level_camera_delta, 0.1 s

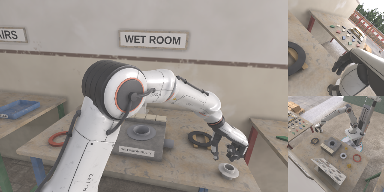R 369 492 593, 0 100 -1, 100 0 8, 44, tips 22 34 177, 34 99 178, 9 99 178, -14 57 94, -30 55 84. Base. Camera 548, 1 35 94, 100 -3 0

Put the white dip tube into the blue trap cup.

R501485496500500500501t499500500m500500500r500500499l500500500
